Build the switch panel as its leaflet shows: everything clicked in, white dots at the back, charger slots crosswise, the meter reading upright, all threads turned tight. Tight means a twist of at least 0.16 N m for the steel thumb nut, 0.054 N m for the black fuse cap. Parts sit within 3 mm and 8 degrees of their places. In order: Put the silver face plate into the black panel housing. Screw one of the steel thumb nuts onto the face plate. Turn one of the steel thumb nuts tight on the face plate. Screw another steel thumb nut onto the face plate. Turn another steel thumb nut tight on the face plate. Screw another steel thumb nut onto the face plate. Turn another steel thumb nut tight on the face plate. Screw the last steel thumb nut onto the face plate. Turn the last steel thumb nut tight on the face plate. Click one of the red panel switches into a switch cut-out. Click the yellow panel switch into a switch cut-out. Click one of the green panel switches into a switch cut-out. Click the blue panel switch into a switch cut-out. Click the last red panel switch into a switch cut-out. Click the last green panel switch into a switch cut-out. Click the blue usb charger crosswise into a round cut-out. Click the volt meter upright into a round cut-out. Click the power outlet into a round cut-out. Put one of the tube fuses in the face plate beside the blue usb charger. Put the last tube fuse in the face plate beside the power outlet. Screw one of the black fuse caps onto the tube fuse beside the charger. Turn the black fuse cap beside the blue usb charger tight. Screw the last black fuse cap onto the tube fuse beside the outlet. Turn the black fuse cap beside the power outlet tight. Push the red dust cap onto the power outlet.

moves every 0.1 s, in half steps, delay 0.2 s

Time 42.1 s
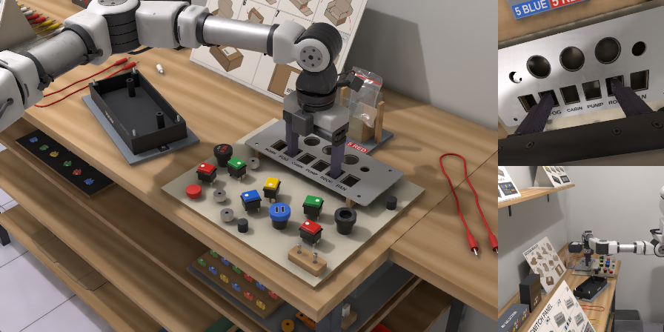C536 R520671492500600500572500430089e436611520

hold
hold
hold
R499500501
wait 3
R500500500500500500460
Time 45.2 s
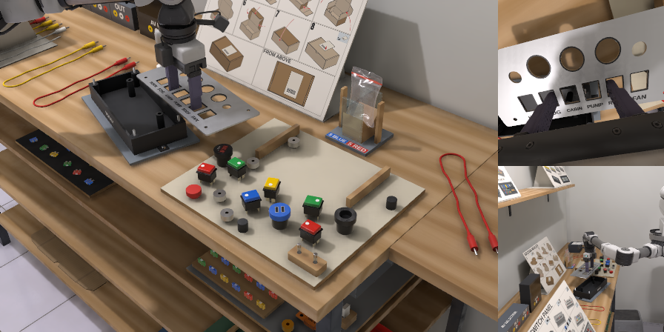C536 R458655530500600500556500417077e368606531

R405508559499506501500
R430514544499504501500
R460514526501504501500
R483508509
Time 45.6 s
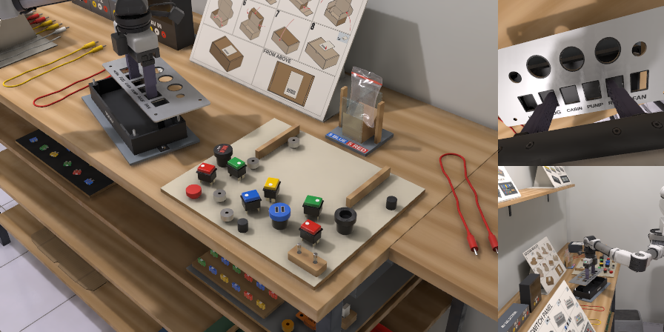C536 R436656544500600500551499414077e349609524

R496500502
hold
hold
R488504486
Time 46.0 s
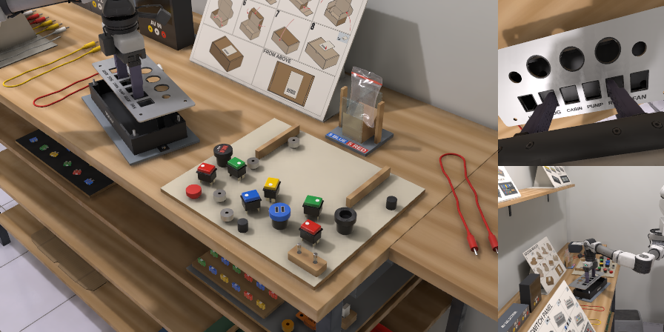C536 R430658547500600500549500413077e345610522

R478508474
R478516474
R487522485
R495526493
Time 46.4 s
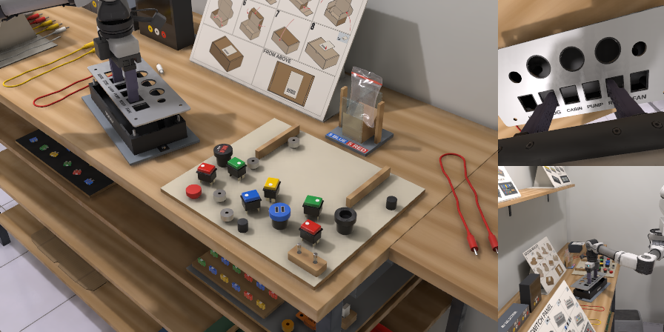C536 R428659544500600501549501413077e343611521

R499524499
R500520500
R500518500
R500510500
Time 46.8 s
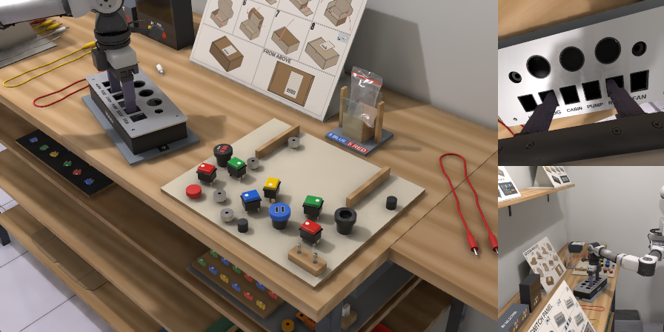C536 R427665542500600500549500413077e341613520

R500504500499500499500
hold
hold
R500504500497500500510
R499504499497500500509
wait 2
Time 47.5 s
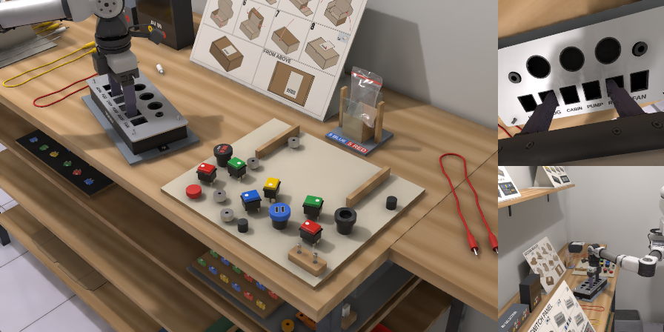C536 R427666542500600501549501413077e341614519

hold
hold
R500496500
R501478501
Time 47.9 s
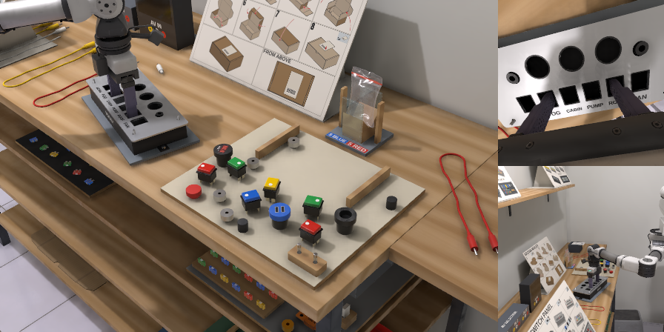C536 R427667542500600500549500413086e340615519

R501462501
R500466500
hold
R500498500
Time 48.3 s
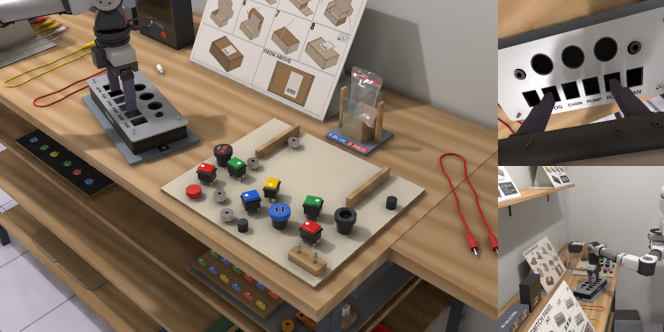C536 R427662542500600500549500413086e341613520

hold
hold
R506486497500484500460
R514474491501466499460
R537472474503442500460
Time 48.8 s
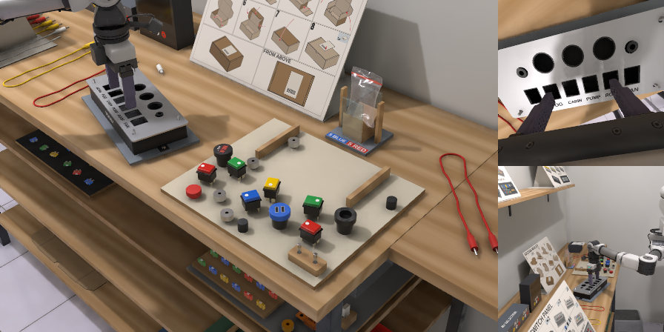C536 R427661542500600500549500413086e341612520

R559482459501424501500
R576490447500408500500
R578496444500400500463e569488531
R578502444500396500500
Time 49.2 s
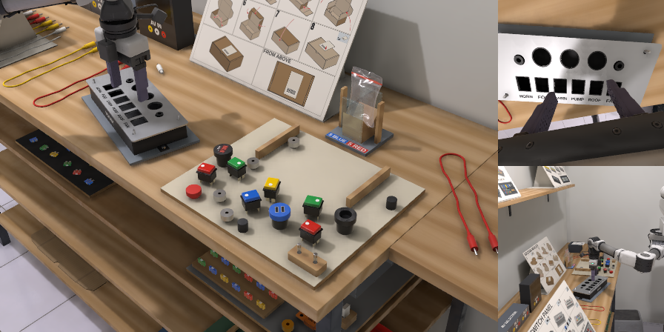C536 R433657538500600500577500436070e346608522

R577504449500394500500
R574504449501394499500
R574506449503394500500
R574506449503394500500
